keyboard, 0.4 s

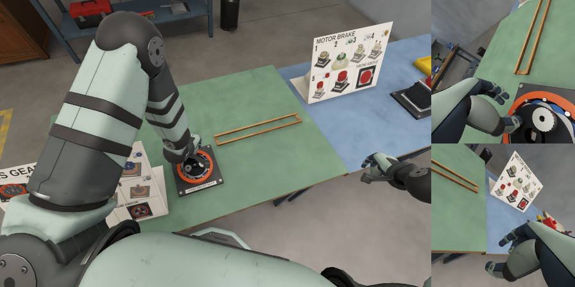R 448 546 213, 0 100 1, 38 -1 93, 20, tips 12 16 104, 13 62 105, 5 36 62, -8 34 55. L -75 641 334, 1 100 0, -20 0 -98, 35, tips 16 -18 104, 20 -65 106, 5 -65 105, -8 -33 55. Base. Head 12 60. Camera 718, 0 87 50, 100 0 0

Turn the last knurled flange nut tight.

L> a13 f1 w13 x3 thumb -2 2 0
